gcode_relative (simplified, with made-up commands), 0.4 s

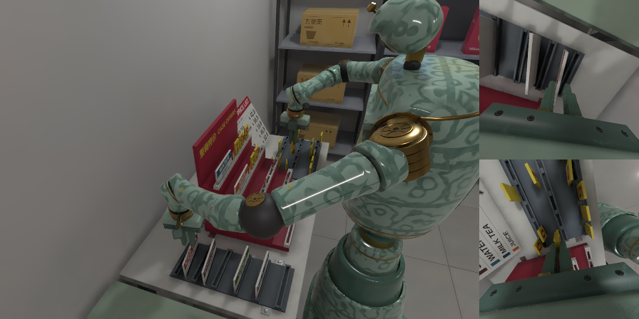R 384 -227 154, 0 0 -100, -100 2 0, 5. L 548 362 96, 0 0 -100, 98 22 0, 16. Base. Camera 138 834 824, 35 -74 -58, -91 -40 -3

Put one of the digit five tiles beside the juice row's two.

T1 G91 G1 X48.9 Y74.3 Z64.4 A0.1 B0.0 C3.2 S0.1
